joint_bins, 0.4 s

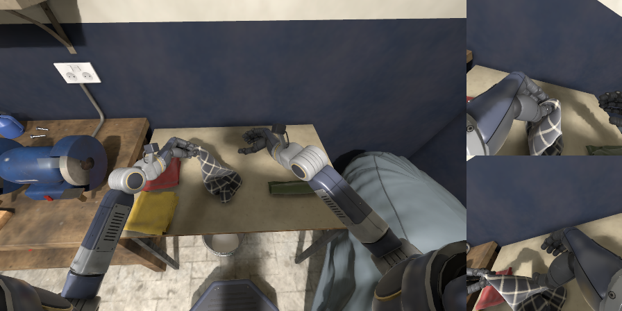R joints 59 40 -82 109 31 -46 81, 542 -65 1048, 27 80 -54, 95 -33 0, 50, tips 15 14 124, 21 80 125, 4 79 125, -13 80 122, -28 82 110. L joints 68 26 -77 103 52 -41 41, 543 99 1021, 25 -83 -49, -97 -25 -8, 0, tips 14 -39 125, 22 -51 126, 2 -47 126, -12 -47 122, -27 -49 110. Torso joints 647. Base. Head -3 50. Camera 110 -5 1503, 64 -3 -77, -5 -100 0

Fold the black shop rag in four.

160 124 109 128 152 151 105 134 128 128 128 128 128 128 128 128 128 128 128 128 128 128 128 100 149 142 148 84 102 163 0 128 128 128 128 128 128 128 128 128 128 128 128 128 128 128 128 128 128 128 128 128
